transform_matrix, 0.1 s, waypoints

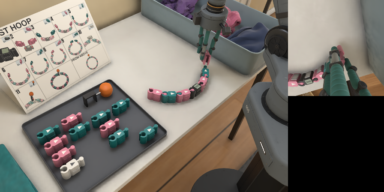R 193 -417 90, 1 1 -100, -41 -91 -1, 37. Base. Camera 493 463 766, -4 -68 -73, -100 3 3
matrix: 0.910 -0.415 0.007 0.193 -0.415 -0.910 0.012 -0.417 0.001 -0.014 -1.000 0.090; gripper: 0.037
base: 0.000 0.000 0.000

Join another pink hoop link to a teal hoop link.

matrix: 0.913 -0.409 -0.002 0.189 -0.409 -0.913 0.002 -0.422 -0.003 -0.001 -1.000 0.077; gripper: 0.025
base: 0.000 0.000 0.001
